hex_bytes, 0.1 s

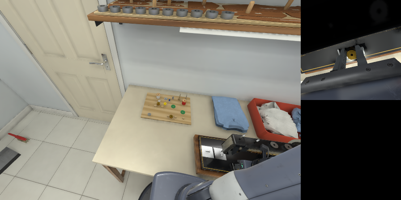R 448 680 165, 5 96 28, 99 0 -16, 26. Base. Camera 766, 0 74 67, 100 0 0

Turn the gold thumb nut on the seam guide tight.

77F7FD7DB800800800C49800800800
